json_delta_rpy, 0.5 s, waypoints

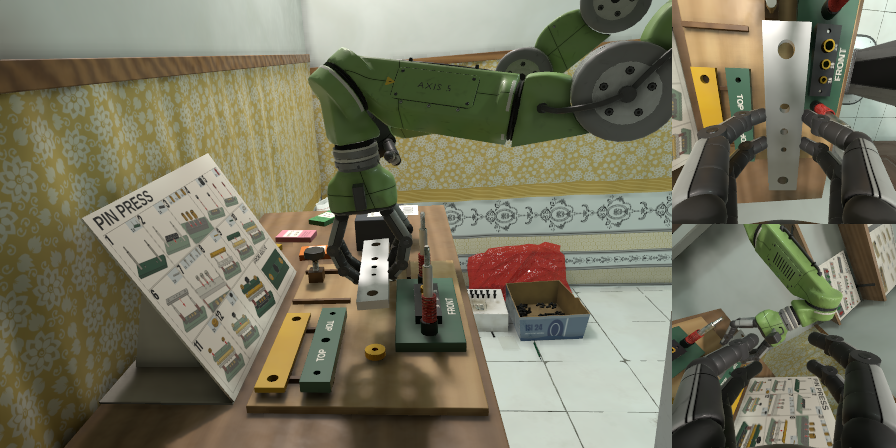R 457 -80 284, 0 100 1, 50 0 87, 55, tips 18 -35 147, 18 35 147, -18 35 147, -18 -35 146. L 447 82 135, -8 -4 -100, -100 -1 8, 34, tips 18 25 146, 18 -25 146, -18 -25 146, -18 25 146. Base. Camera 393 753 420, 14 -94 -31, -99 -12 -9

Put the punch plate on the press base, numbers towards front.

{"right": {"position": {"x": -0.6, "y": 0.2, "z": 0.2}, "index": {"index_x": 0.0, "index_y": 0.1, "index_z": 0.0}, "middle": {"middle_x": 0.0, "middle_y": 0.1, "middle_z": 0.0}, "ring": {"ring_x": 0.0, "ring_y": -0.3, "ring_z": 0.0}}, "left": {"position": {"x": 5.8, "y": -2.0, "z": 49.4}, "rotation": {"roll": -15.0, "pitch": -10.3, "yaw": -6.8}, "grip": 0.15, "thumb": {"thumb_x": 0.0, "thumb_y": -20.7, "thumb_z": -7.8}, "index": {"index_x": 0.0, "index_y": 30.0, "index_z": -11.9}, "middle": {"middle_x": 0.0, "middle_y": 26.9, "middle_z": -10.9}, "ring": {"ring_x": 0.0, "ring_y": -26.9, "ring_z": -10.0}}, "base": {"forward": 0.1, "left": 0.0, "turn_left": 0.0}}
